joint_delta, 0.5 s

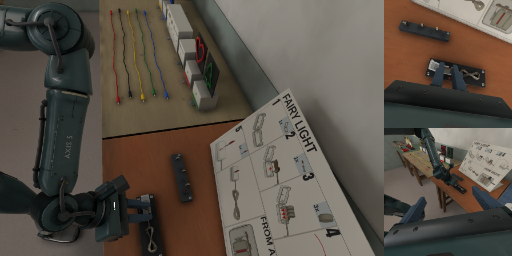R joints 6 40 17 127 -75 82 -51, 373 -196 1070, 28 90 -34, 95 -22 21, 110. L joints 89 14 -125 96 42 -77 -54, 533 111 841, 64 29 -71, 41 -91 -1, 19. Torso joints 403. Base. Camera 606 -29 1390, 0 61 -79, 98 15 12

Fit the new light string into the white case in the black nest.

R501500500499500500500500 L498496501494503500498481 B500500500
